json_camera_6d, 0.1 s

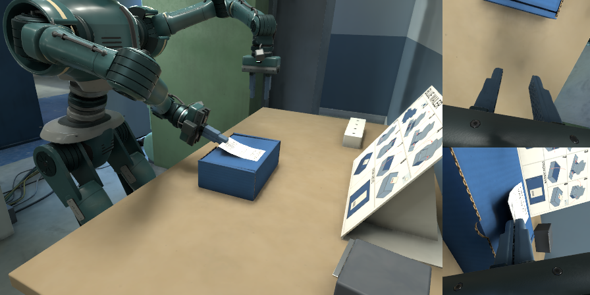R 5 -19 841, 85 49 -21, 34 -80 -49, 0. L 125 -172 979, -1 92 38, -91 -16 38, 36. Base. Camera 1210, 2 -92 -39
{"right": {"position": [0.005, -0.019, 0.841], "rotation": [0.413, -0.347, 0.842, 0.336, -0.801, -0.495], "gripper": 0.000}, "left": {"position": [0.125, -0.172, 0.979], "rotation": [-0.411, 0.348, -0.843, -0.912, -0.164, 0.377], "gripper": 0.036}, "base": [0.000, 0.000, 0.000]}

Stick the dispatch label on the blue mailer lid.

{"right": {"position": [0.005, -0.019, 0.841], "rotation": [0.413, -0.348, 0.842, 0.342, -0.797, -0.498], "gripper": 0.014}, "left": {"position": [0.125, -0.172, 0.979], "rotation": [-0.411, 0.348, -0.842, -0.912, -0.164, 0.377], "gripper": 0.036}, "base": [0.000, 0.000, 0.000]}
